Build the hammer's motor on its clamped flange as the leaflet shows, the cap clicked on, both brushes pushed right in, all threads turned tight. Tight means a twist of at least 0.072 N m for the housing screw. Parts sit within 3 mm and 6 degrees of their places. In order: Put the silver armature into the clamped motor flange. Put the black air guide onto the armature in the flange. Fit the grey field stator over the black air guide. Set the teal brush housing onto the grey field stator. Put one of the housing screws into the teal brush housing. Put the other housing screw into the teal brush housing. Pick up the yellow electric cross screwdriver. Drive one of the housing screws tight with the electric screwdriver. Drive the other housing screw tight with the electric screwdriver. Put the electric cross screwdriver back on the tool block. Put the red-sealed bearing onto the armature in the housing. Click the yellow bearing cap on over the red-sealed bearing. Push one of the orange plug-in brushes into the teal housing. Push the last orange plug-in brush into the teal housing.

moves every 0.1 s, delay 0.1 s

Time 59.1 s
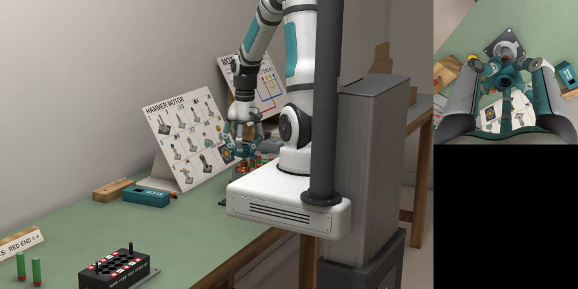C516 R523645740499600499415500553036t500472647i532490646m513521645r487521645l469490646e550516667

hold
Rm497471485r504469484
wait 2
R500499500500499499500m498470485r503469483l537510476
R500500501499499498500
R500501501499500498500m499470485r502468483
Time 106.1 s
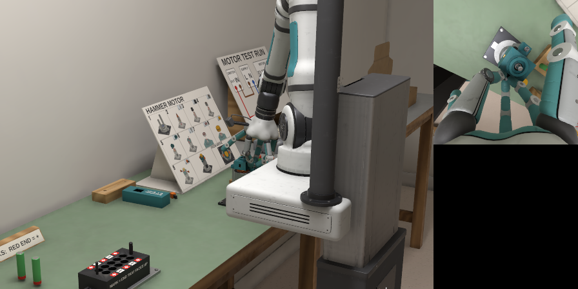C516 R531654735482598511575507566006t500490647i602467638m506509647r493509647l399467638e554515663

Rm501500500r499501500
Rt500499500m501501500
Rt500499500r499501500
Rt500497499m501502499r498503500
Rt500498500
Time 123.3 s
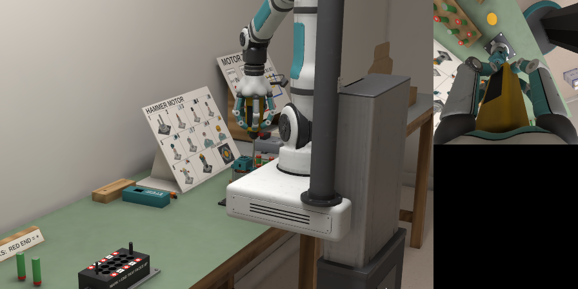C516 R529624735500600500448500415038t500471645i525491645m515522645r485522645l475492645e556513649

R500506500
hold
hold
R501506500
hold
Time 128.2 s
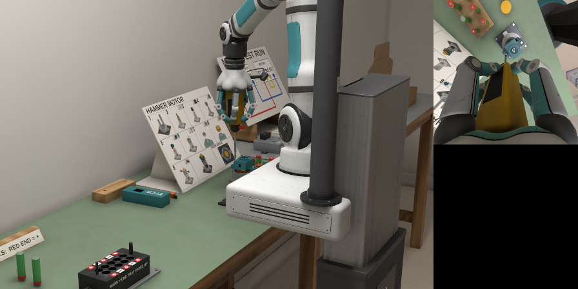C516 R515621743501600501448501414034t500471645i525492644m505522643r489521645l475491645e552514658

R501504498501500501500
R501504499m481457452
R501504500
R501503500
R501503500
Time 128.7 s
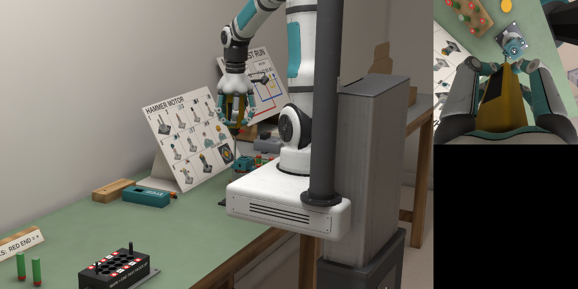C516 R516623743499600502448501414034t500471645i525492644m506522643r489521645l475491645e552514659

R501505500
R501506500
hold
Ri450516450r525457449
hold
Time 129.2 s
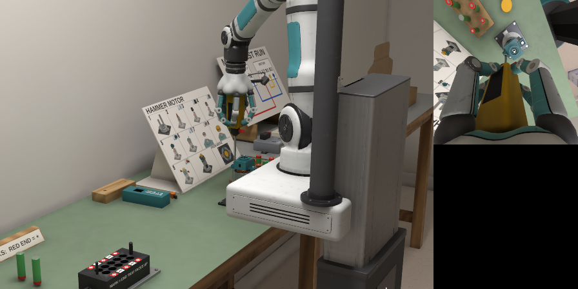C516 R516623743499600502448501414034t500471645i525492644m506522643r489521644l475491645e552514659

R501506500
hold
hold
R501506500
hold
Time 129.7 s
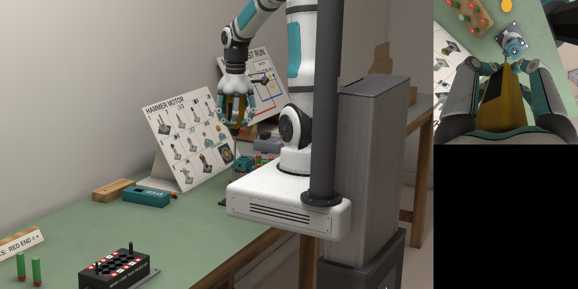C516 R516624743499600502448501414034t500471645i525492644m506522643r489521645l475491645e552514659

R501506500
hold
R501506500
hold
R501506500
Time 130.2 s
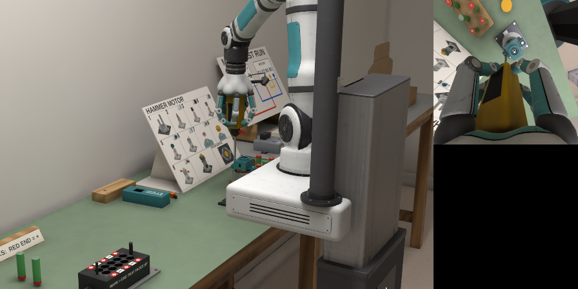C516 R516624743499600502448501414034t500471645i525492644m506522643r489521645l475491645e552514659

hold
R501506499
hold
R501506500i451517450m482457452r524457449l551516445
R501507500
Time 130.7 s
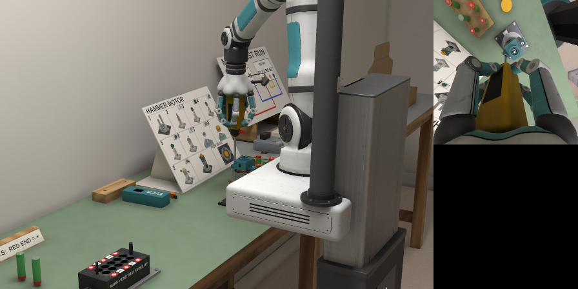C516 R516624743499600502448501414034t500471645i525492644m506522643r489521645l475491645e552514659

hold
hold
hold
hold
hold
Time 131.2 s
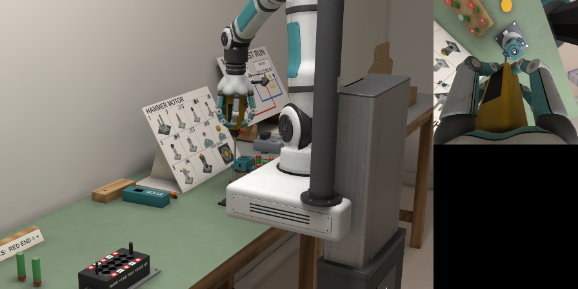C516 R516624743499600502448501414034t500471645i525492644m506522643r489521645l475491645e552514659

hold
R501507500
Ri450516449m480458452r526458449l550518446
hold
hold
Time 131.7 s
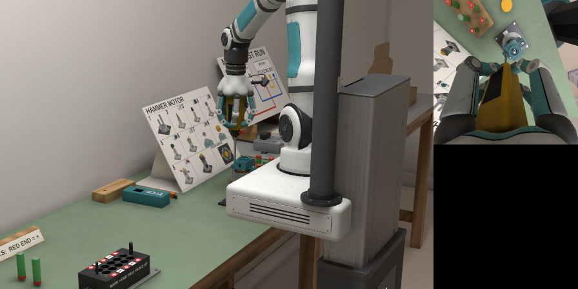C516 R516625743499600502449501414034t500471645i525492644m506522643r490522644l475492645e552514659

Rm479458452r524458450l550515447
hold
R501507500m477459451r522456450l551512448
hold
Rm475459452r520456451l550511448
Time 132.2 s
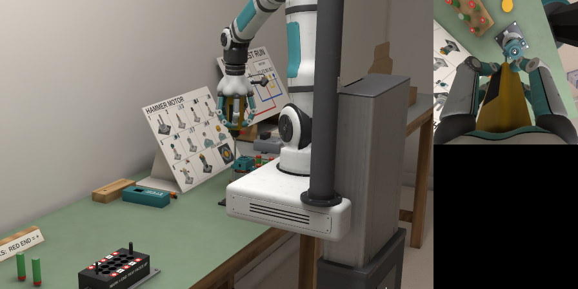C516 R515625743500600502450501414034t500471645i526488645m510521643r495523643l476495645e551514659

hold
hold
R502504499500496500500
R502501499500491500500
R501500500500489500500
R501497500500491501500i449518448m477458452r521457451l549514448
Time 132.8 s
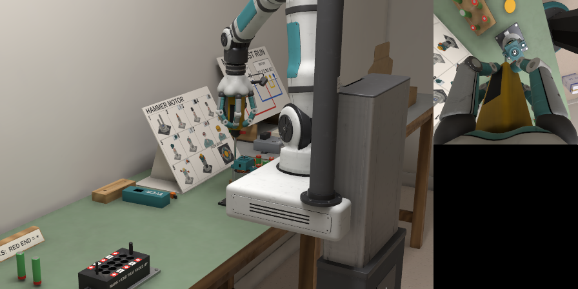C516 R516625743500600502458501409034t500471645i527490645m509521643r494523644l476494645e552514659

R501489500500495501500
R502480501
R509476506503500501500
R519479512507501501500
R530487520511502502500
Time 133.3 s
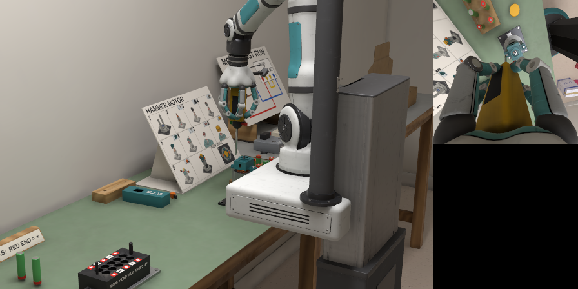C516 R518617745498600505464504407034t500471645i526490645m509521644r494523644l476494645e553514656

R538496527514503503500
R542502530512504502500
R542504531508504500500
R541504532504503499500i449517448l549515448
R541504532502503498500
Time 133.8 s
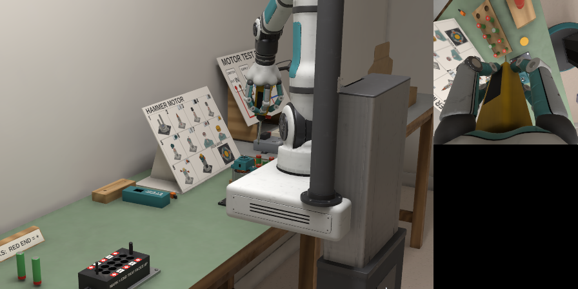C516 R538617760496597523458519411034t500471645i526490645m509521644r494523644l476494645e556514654

R541505532501503498500
R541505532500503498500
R541506532499503498500
R540508531497503498500
R539512531494504499500
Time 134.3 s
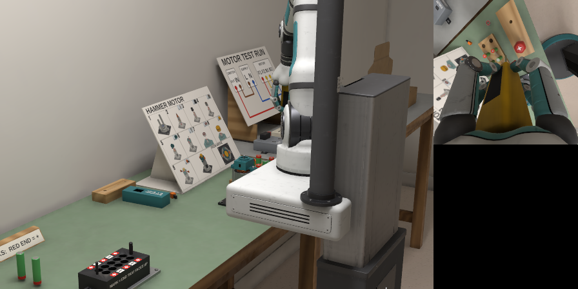C516 R560620778500598522454519413034t500471645i526489645m509521644r494523644l476495645e558516669

R539515530491504500500
R536519528489503501500i448516448m478458452r522458451
R531521524489502501500
R521520517492501500500
R512516509496501500500r520458453
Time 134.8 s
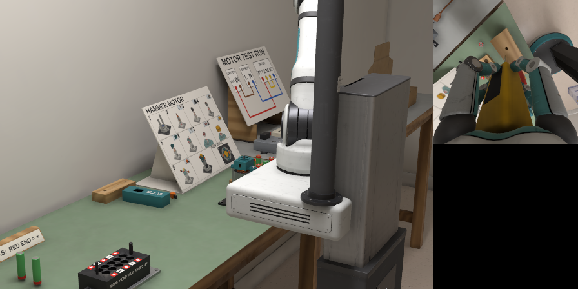C516 R579631793499600504449503414034t500471645i526489645m509521644r496523643l476495645e564528695

R505508502
R501501499500500500500
hold
R500498499
hold
R500498499500503499500
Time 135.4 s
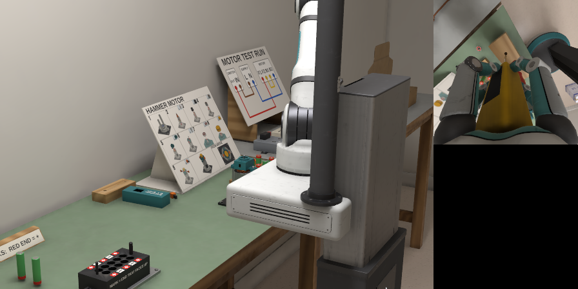C516 R581634794499600501449500414034t500471645i526489645m509521644r496523643l476495645e566533700

R499499499500505499500m478457451r519458453
R499499499501506499500
R500499499501506499500
R499498499500506499500
R499500499500505499500
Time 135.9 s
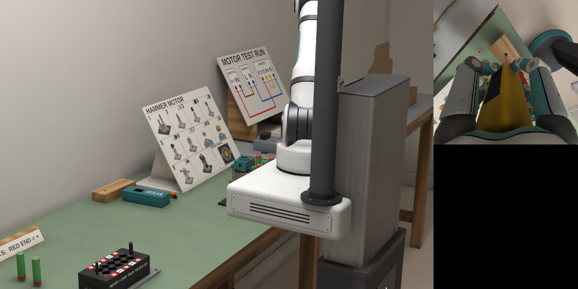C516 R581635795501600502442502418034t500471645i526489645m509521644r496523643l476495645e566532700

R499503499500504499500
R500507499500503500500
R500511499
R500515499
R500521498
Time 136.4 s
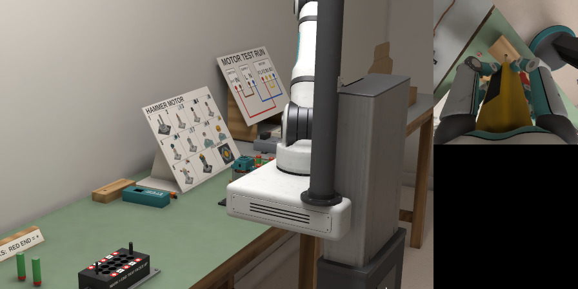C516 R581638795501600501437502423034t500471645i526489645m509521644r496523643l476495645e566534702

R500526498
R500525499
R500520499
R500510499m479457451r518457454l548515448
hold
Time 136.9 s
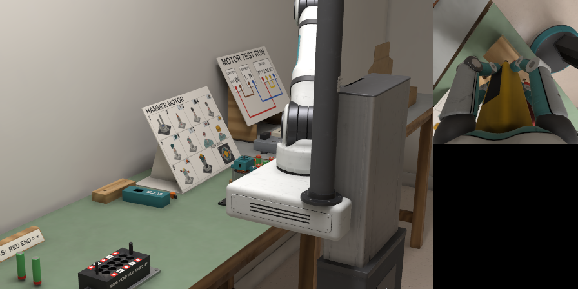C516 R581651795501600501437502423034t500471645i526489645m510521644r496523643l476495645e566538706

R500498499
hold
hold
hold
R500498498
R500497498
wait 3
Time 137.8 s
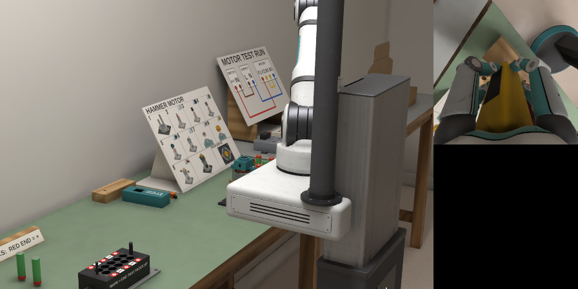C516 R581652795501600501437502423034t500471645i526488645m510521644r496523643l476495645e567538706

R500499499t500526487i466510479m485473479r513474481l531510479
Rt500499500i499500500m500499500r500499500l501500500
Ri499500500m500500501r500500501l500500501
Ri499500500m499500500r500500499l500500499
Rt500500499i499500499m499500499r500500499l500501499
Ri499500499m500500499r500500499
Rt500496500i503499499m503503499r496503500l497499499
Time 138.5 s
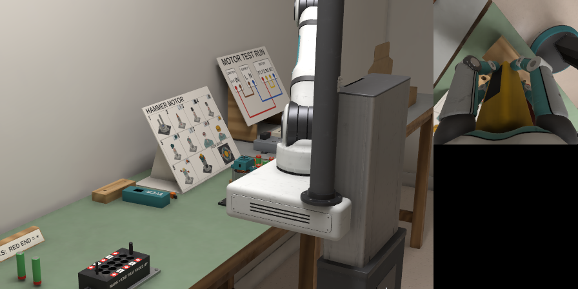C516 R581652795501600501437502423039t500468646i529488646m511523645r495525644l474494646e567538707

Rt500490500i508499500m510510501r488510501l488495500
Rt500489501i510499500m512510502r483509502l487493501
Rt500494501i507500501m509507502r486506502l491495501
Rt500500501r491501502
hold
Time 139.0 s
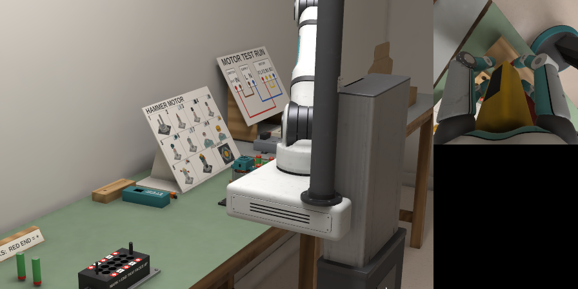C516 R581652795501600502437502423063t500458646i537487646m521532646r481533645l463489646e567538706

Rt500502500i500501500m501500500
hold
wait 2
R500488498
R500475498
R500460499
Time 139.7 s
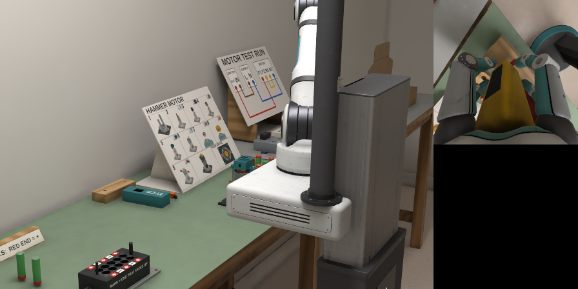C516 R581650794501600501437502423064t500460646i538488646m523532646r477532647l462488646e566537706

R500451499
R499448499500501500500
R499452499499503500500
R500464499499508501500
R500479499499511501500
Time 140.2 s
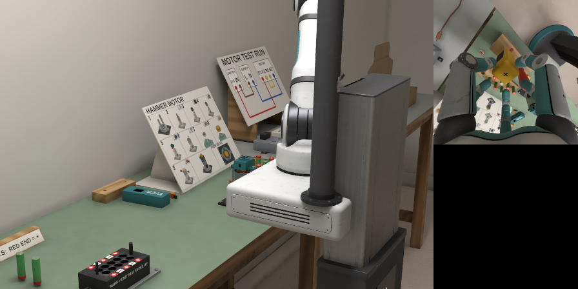C516 R581626794502600501435502424064t500460646i538488646m523532646r477532647l462488646e565531698

R500491499499508501500
hold
R500499499
hold
Rr499500500l499499501
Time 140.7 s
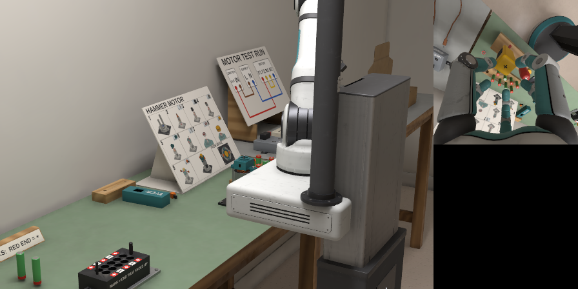C516 R581621795500600500427500431064t500460646i538488646m523532646r477532647l462488646e565530697

Rt500493503i511496503m505506503r495506502l489496503
Rt500477505i534489503m514519505r486519504l466488503
Rt500464503i554482496m523531503r477532502l447482496
Rt500459498i556482486m525534498r476534498l444481486
Rt500471495i539487484m518525495r482525495l460487484
Ri519494489r491513496l480494489
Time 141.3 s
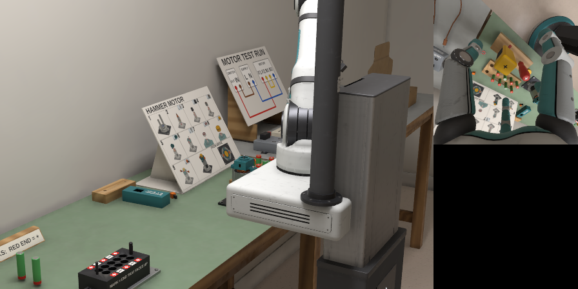C516 R581621795500600500427500431144t500420650i593470643m547564650r453565649l407469643e565530697

Ri512496491r496505498l488496491
Ri509497492l491497493
Rt500499500l493498494
B499498500
B497490501
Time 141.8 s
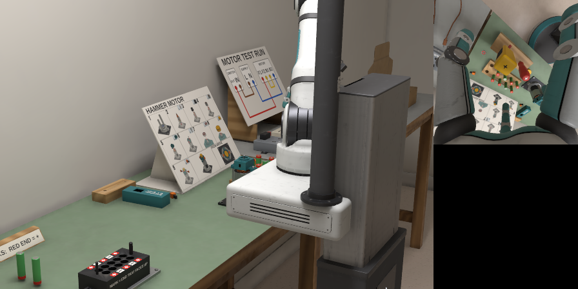C516 R581621795500600500427500431158t500410646i611464630m553573646r447573646l388463630e565530697

Ri501500500 B493478501
B490466501
B488459502
B487456502
B487457502
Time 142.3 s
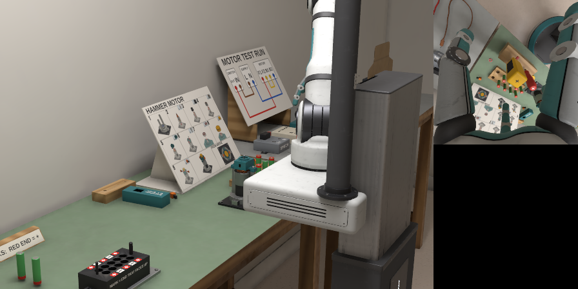C516 R592621805500600500428500431158t500410647i613463629m553573646r447573646l387463629e575530706

B489463502
B492473502
B495485501
hold
hold
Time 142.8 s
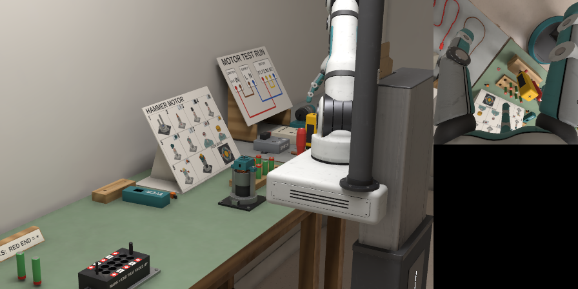C516 R603621816500600500428500430158t500410647i613464629m553573646r447573646l387463629e588530718

hold
hold
hold
hold
hold
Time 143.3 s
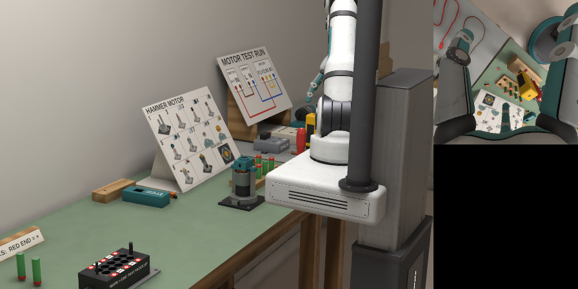C516 R602621816500600500428500430158t500410647i613464629m553573646r447573646l387463629e588530718

hold
R497501505501500500500t500504500m498497500r502497500
R495504512502500500500t500507500m496494500r504494500
R492507518503500500500t500510500m494492500r506492500
R489508521504500500500t500510500m494491500r506491500
